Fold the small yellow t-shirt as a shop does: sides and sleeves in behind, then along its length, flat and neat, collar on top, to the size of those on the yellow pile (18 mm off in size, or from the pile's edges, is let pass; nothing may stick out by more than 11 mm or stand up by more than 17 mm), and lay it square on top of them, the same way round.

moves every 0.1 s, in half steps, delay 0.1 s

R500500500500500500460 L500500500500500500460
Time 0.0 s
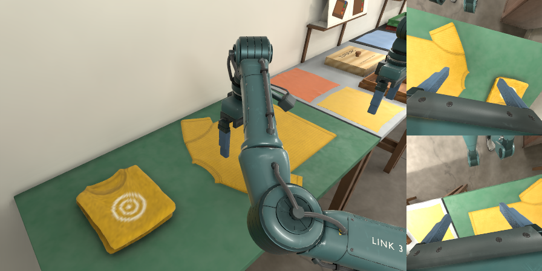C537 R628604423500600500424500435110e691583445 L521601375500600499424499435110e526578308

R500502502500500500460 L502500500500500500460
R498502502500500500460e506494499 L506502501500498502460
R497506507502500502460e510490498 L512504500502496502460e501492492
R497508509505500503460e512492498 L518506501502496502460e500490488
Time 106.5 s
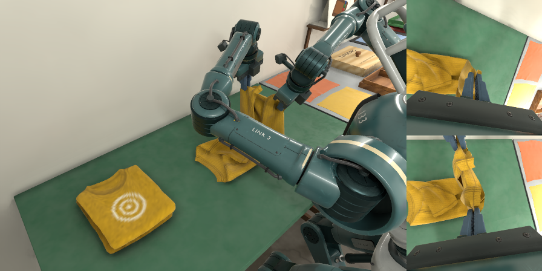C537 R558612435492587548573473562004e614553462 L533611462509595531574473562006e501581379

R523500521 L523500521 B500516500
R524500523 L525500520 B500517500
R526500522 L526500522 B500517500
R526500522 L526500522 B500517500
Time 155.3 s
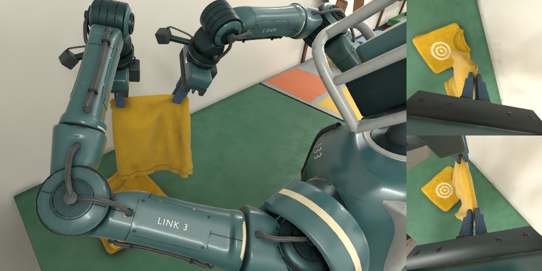C537 R480579394453585523485467593006e569547419 L447581388480593530485467593006e457570308

R468498501504478501500 L474500478504476501500
R466498501504478501500 L474498478504478501500
R468498501504478501500 L474498478504478501500
R470498501504478501500 L475498480504478501500
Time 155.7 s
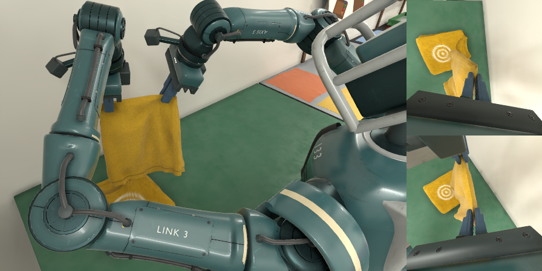C537 R472579394449584517469463588006e565550417 L441581383473592529468463587006e457570304

R470500503504480501500 L477500481504480501500
R470500503504480501500 L479500483504480501500
R470500501504482501500 L479500483502482502500
R472498502503482504500 L481500485502482502500
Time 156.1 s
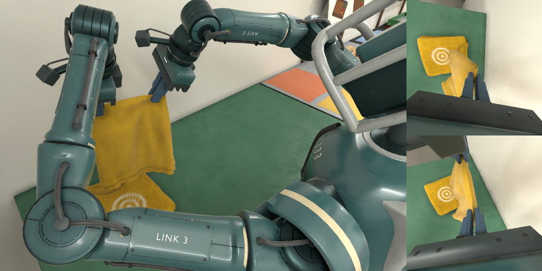C537 R466579395446583513459461582006e562553416 L437581379469591528458461582006e457571301

R474498502503482504500 L482500487502482502500
R476500502502484502500 L484498486502484502500
R476500500502486502500 L484498486502486502500
R478498499502488502500 L486500488502486502500
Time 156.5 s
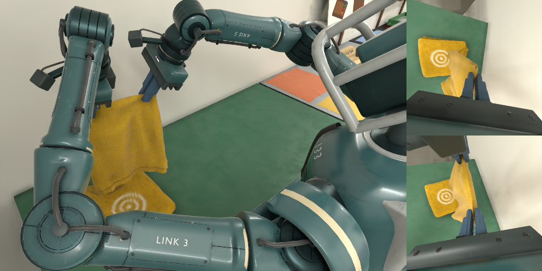C537 R461579395444582508450459576006e559556414 L434581377465590526450459576006e457572299

R480498501502488502500 L488500490502488502500
R482500501502488502500 L491500491502490500500
R484500500502490502500 L491500491502490500500
R486500500502492502500 L491500493500490502500
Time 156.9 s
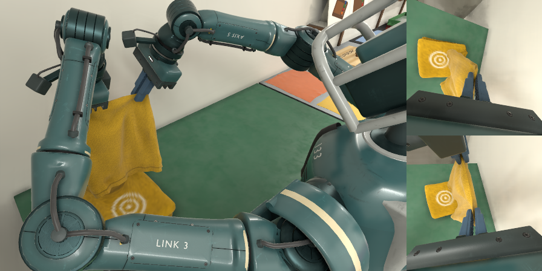C537 R457579395442582504445457571006e557558412 L431581375462589524444457571006e457572298

R488498500502492502500 L493500495500492502500
R490498500 L495500497502494500500
R492498499500496500500 L495500497502496500500
R494500501500496500500 L495500497500496500500
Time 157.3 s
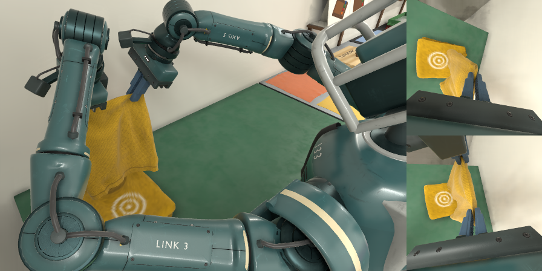C537 R455578395442581503442456569006e555559410 L430581374461589523441456568006e456572298

hold
L500498500
hold
hold
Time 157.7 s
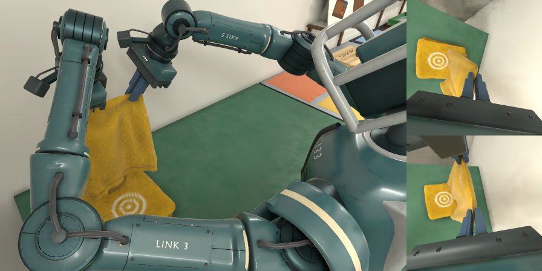C537 R454578395442581502441456568006e555559410 L430581373460589522440457568006e457572298

L500500500
hold
L500500502
R503500504 L503500504 B500502500
R505500507 L505500507 B499504500
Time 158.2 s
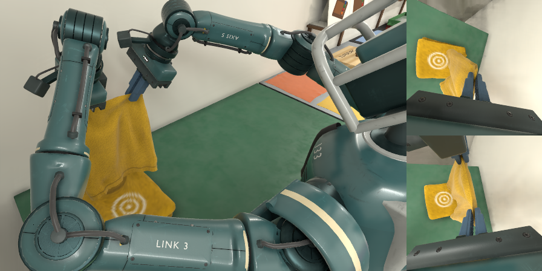C537 R454578395442581502441456568006e555559410 L430581374460589522441457568006e456572298

R507500509 L507500509 B499506500
R510500511 L510500511 B498508500
R512500514 L512500514 B498509500
R512500514 L512500514e503490506 B498510500
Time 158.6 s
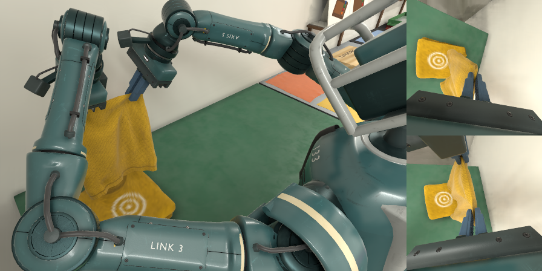C537 R454578395442581502442456568006e555559411 L430581373460589522440457568006e454571298

R513500516 L512500514 B499510500
R512500514 L512500514 B499510500
R512500514 L512500514 B498509500
R512500512 L512498512 B498508500
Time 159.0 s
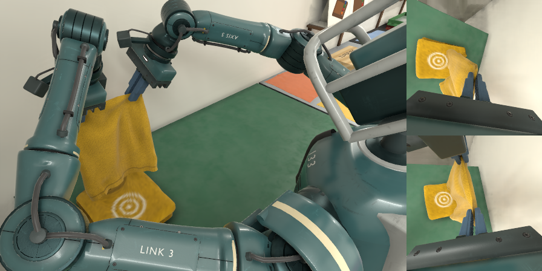C537 R454578395442581502441456568006e555559412 L429581373460589522441457568006e452570296

R510500511 L509498509 B499506500
R505500507 L505500509 B499505500
R503500506
L502500502
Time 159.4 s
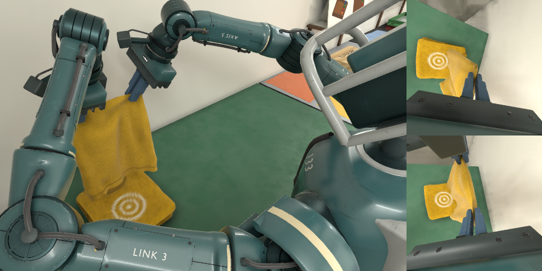C537 R454578395442581502442456568006e555559412 L429581373460589522441457568006e451569296

hold
B500501500
R500500500 L500500500
R502500502 L502500502 B500502500
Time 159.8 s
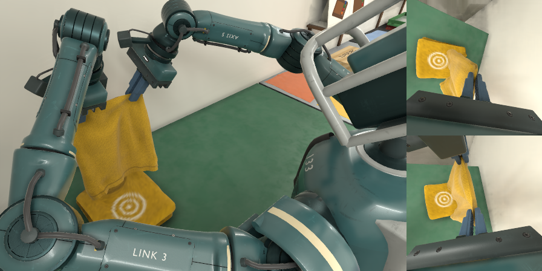C537 R454578395442581502441456568006e555559412 L430581373460589522440457568006e451569296

hold
R503500504 L503498504 B500502500
R503500504 L503500504 B499503500
R505500505 L503500504 B499503500
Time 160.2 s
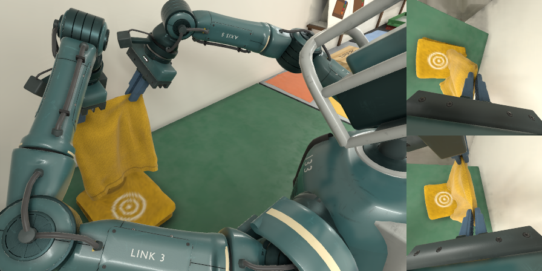C537 R454578395442581502442456568006e555559412 L430581373460589522440457568006e450569296

R505500503 L505500503 B499503500
R505498505 L505498507 B500503500
R505500505 L505500507 B500504500
R505500505 L505500505 B499504500
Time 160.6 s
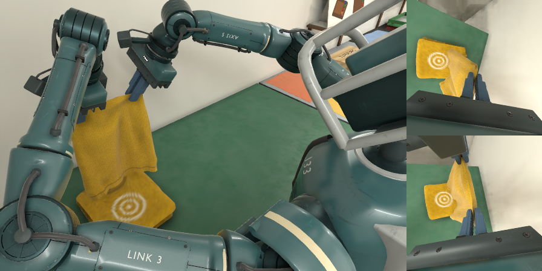C537 R454578395442581502442456568006e555559412 L430581374460589522441457568006e449569296

R505500507 L505500505 B499504500
R507498507 L507498507 B499504500
R505500507 L505500509 B499505500
R505500507 L505502507 B499505500
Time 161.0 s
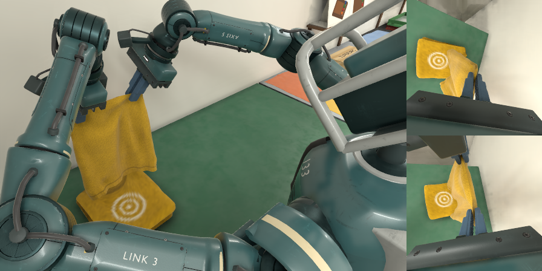C537 R454578395442581502442456568006e555559412 L430581374460589522441457568006e448569296

R507500507 L505500505 B499505500
R500500502 L500500502 B500500500
hold
hold
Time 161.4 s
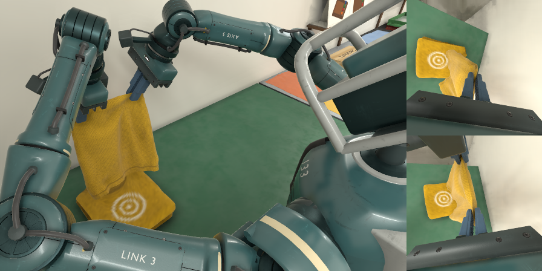C537 R454579395442581502441456568006e555559412 L430581374460589522441457568006e448569296

L500500498
hold
hold
hold
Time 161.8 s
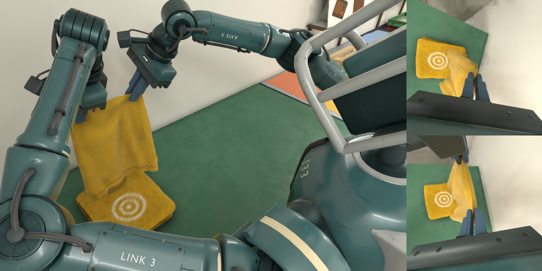C537 R454578395442581502441456568006e555559412 L430581373460589522441457568006e448569296

hold
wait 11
R500500498 L500500498 B500499500
R497500496 L497500496 B500498500
L497498496 B501497500
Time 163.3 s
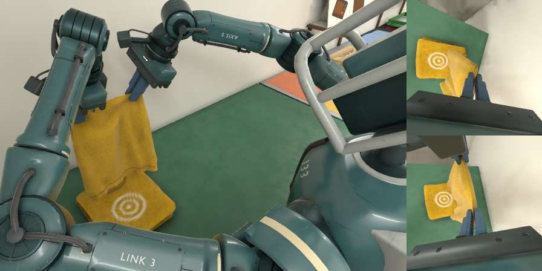C537 R454579395442581502441456568006e555559412 L430581373460589522441457568006e448569296

R500498498 B500500500
L500500500
hold
hold
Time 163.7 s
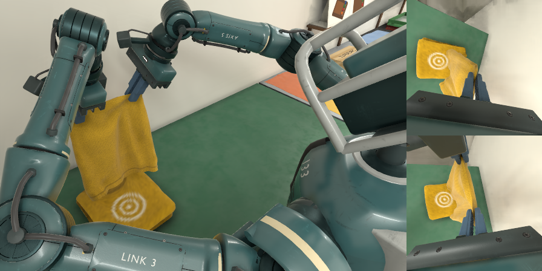C537 R454578394442581502441456568006e554559412 L429581373460589522440457568006e448569295

hold
hold
hold
R500500500
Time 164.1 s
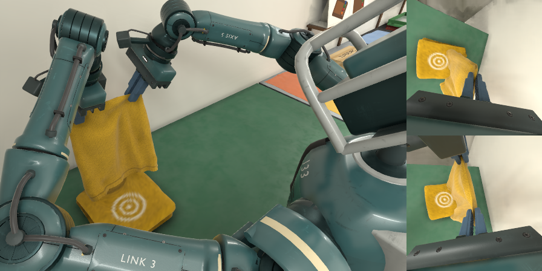C537 R454578395442581502441456568006e554559412 L429581373460589522440457568006e448569295

hold
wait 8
R498502500 L498498500
R498502500502498500500 L496498503502500502500
R496502503 L494498503503500504500
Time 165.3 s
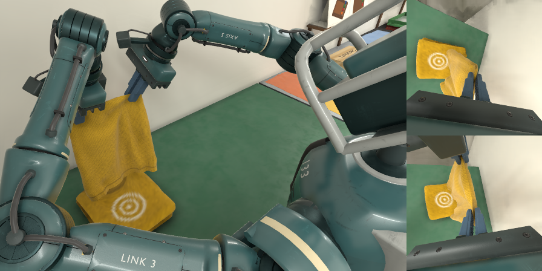C537 R454579395442581502441456568006e554559412 L429580373460589522441456568006e448569295

R494500503504500501500 L494498503503500504500
R491500505505500503500 L493500505505500503500
R489498506505500505500 L489500506505500503500
R487500508507500505500 L487500508507500505500
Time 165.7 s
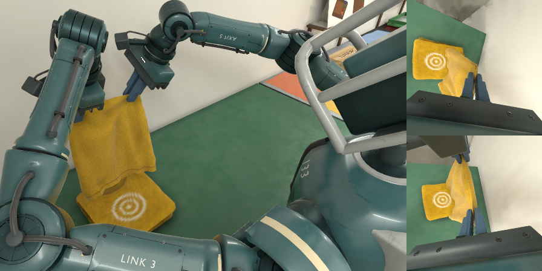C537 R452579396440580504442453567006e554559411 L428580374458587525442453567006e448569295

R487500508507498507500 L485500508507498507500
R485500508507498507500 L483500509507498507500
R484500513509500507500 L481498511509500507500
R479500511509500509500 L481500511509500507500
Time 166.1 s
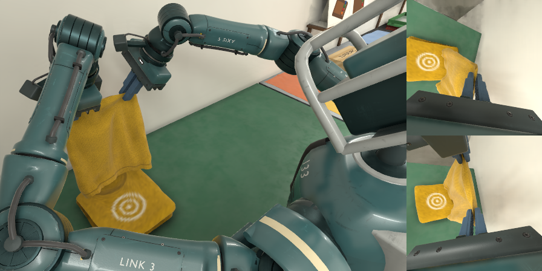C537 R449579398437577508444447564006e553559410 L425580376454584529444447564006e447571294

R479500511509498509500 L479500511509498509500
R478502516509498509500 L480500513509498509500
R478502516509500509500 L478502514511500508500
R478502514511500508500 L476502514512500510500
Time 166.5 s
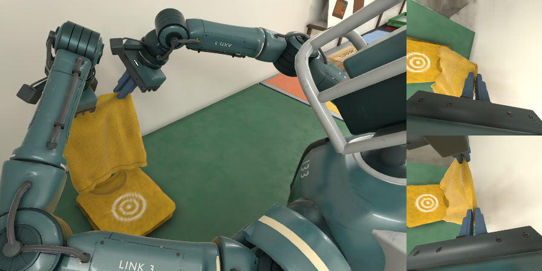C537 R445579401432572513447440560006e552560410 L420580379449579534447440560006e447572293

R478502514512500510500 L476502514512500510500
R476504516512498510500 L478504516509500509500
R476504516509498509500 L478506516509498509500
R478506514509500509500 L478506516511498508500
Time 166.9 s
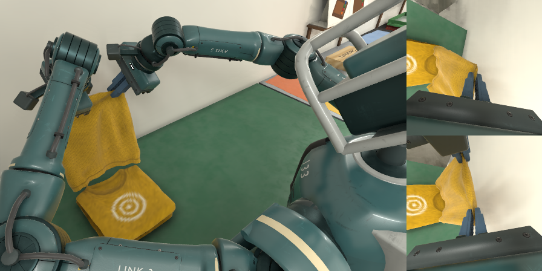C537 R440580404427566518451432554006e550562409 L415581382444573540451432555006e446575292

R478506514509500509500 L478506514511500508500
R480506513509498509500 L478506514509500509500
R480506513509500509500 L480506513509498509500
R482508513507500507500 L482506513507498507500
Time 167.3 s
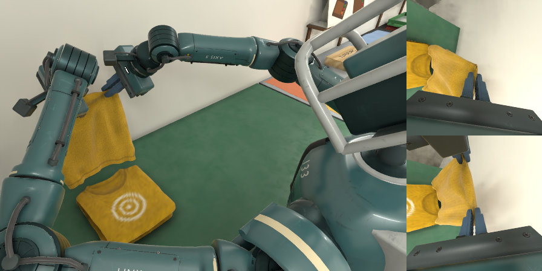C537 R435581407424561522455426550006e549564408 L410583385440566545455426550006e446577292

R481508511507500507500 L483506511507500507500
R484504513507500507500 L483506511507500507500
R485504510507500507500 L485506508507500507500
R487506508505500505500 L487504508507500505500e500500498
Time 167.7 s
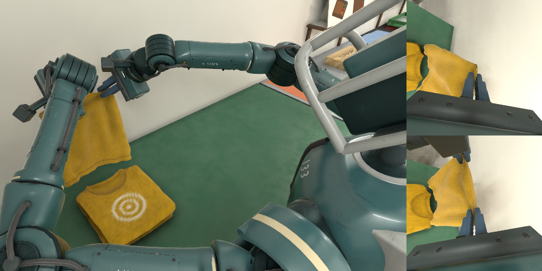C537 R432582409421556525459421546006e548566407 L407584387436561548459421546006e445579291

R489506506505498503500 L489504508505500503500
R491502505505498503500 L491502505505500503500
R493502505 L493504505505500503500
R494502503502500502500
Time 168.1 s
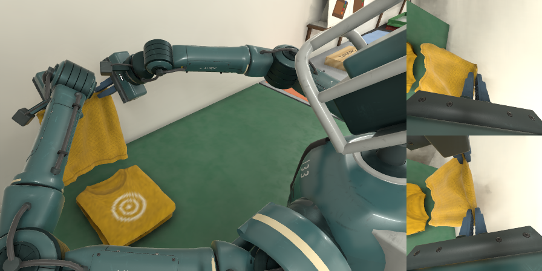C537 R429583411419553526461419543006e547567407 L405585389435557550461419543006e445579291

R498500502 L498500502
hold
hold
L500500500
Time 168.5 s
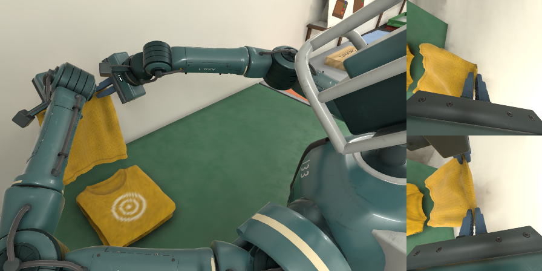C537 R429584411419552527461418543006e546567407 L404585389435557550462418543006e445580291

hold
hold
hold
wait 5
R500502500500500502500
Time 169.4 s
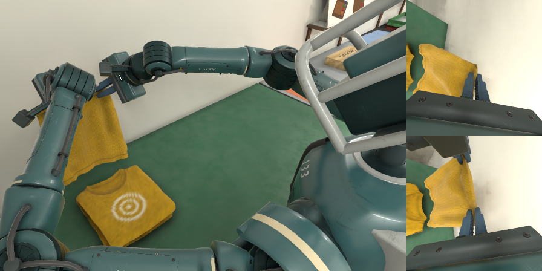C537 R429584411419552527461418543006e547567407 L404585389435557550462418543006e445580291

R500504500 L502502500500498502500
R502508500 L504506499
R504510499 L506512501
R506514499 L504514499
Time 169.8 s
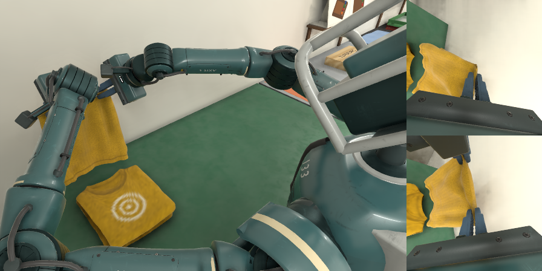C537 R429585411419552527462418543006e547567408 L405587389434556549462418542006e445580291

R508518499 L506518499
R510522498 L510522498
R510522498 L512522498
R511524494 L512522496
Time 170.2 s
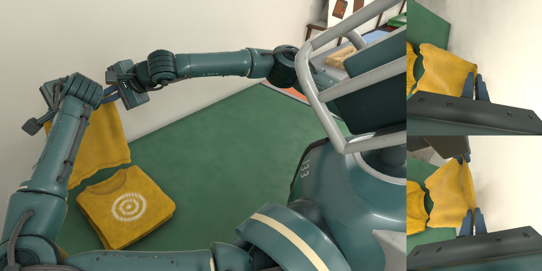C537 R431589411419552527462418543006e549568411 L407591389434556549462418542006e445582290

R515524492 L513524492
R517524489500500498500 L516524487498500498500
R518522485498500498500 L518522483
R521520481497502496500 L519518481497500496500
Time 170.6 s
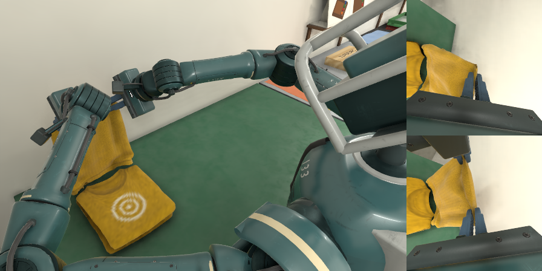C537 R434594408419552526462419543006e551568414 L410596386434557549461419543006e445584287

R523518476497500496500 L521518477497500496500
R522516472495500497500 L522516474495500497500
R522516472495500495500 L522516472495500497500
R524514472495500495500 L522516472495500495500
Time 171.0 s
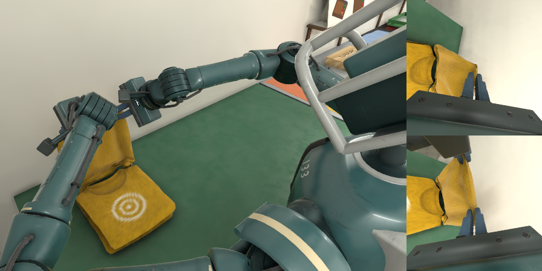C537 R439598403421555525459421546006e553567415 L415599381436560547459421546006e446585282

R524514470495500495500 L524516470495500495500
R522516472495500497500 L524516470495500495500
R520516473495500497500 L522516472495500497500
R520518475495500497500 L518516475495500497500
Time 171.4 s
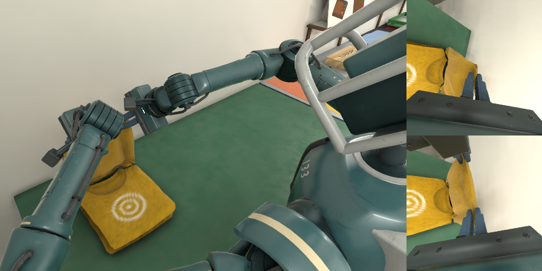C537 R444601397422559523457424549006e554567416 L420603375438564545457424548006e446586277

R519516477495500497500 L519516477495500497500
R519516481497500494500 L517516479497500496500
R517516481497500494500 L517516481497500496500e506494485
R513516482e502496500 L514514484497500496500e506496487
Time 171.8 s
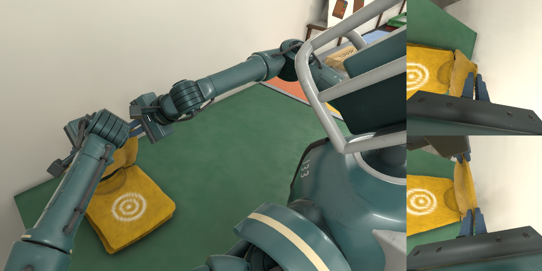C537 R448605392424562522455427551006e554567417 L423606370440567543455426550006e447586274

R514514484498500498500e502496500 L514512486497500496500
R512512486498500498500e502498502 L512514486
R510510488498500498500e502500502 L510512488498500498500
R507510491498500498500 L507510491498500498500
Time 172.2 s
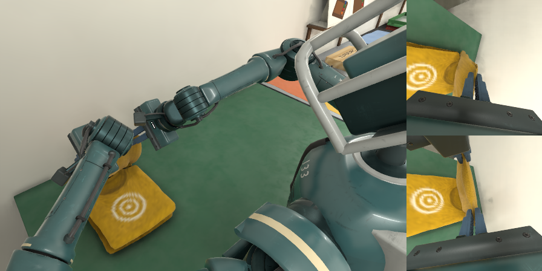C537 R450608389425563521454428552006e555566417 L426609367441569542453428551006e448587271

R507508493 L505508493498500498500
L503504495
R504502497500500498500 L504502497
hold
